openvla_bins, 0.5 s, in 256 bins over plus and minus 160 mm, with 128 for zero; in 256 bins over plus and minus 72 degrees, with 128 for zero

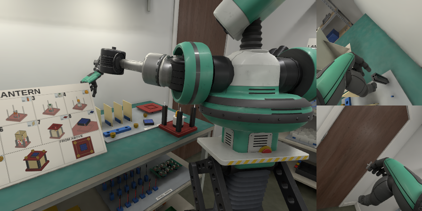R 588 -255 1155, -13 53 84, -10 -85 52, 71, tips 15 4 125, 21 90 125, 4 90 125, -12 90 122, -27 91 109. L -384 -56 1002, -3 95 31, 76 -18 62, 19, tips 15 -23 124, 15 -71 126, 6 -44 74, -10 -41 66, -21 -39 59. Base. Camera 416, 4 -95 -30

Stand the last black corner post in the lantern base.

128 128 128 128 128 128 190 128 128 128 128 128 128 128 128 128 128 128 128 128 128 128 125 145 125 128 128 128 50 128 128 128 128 128 128 128 128 128 128 128 128 128 128 128 128 128 128
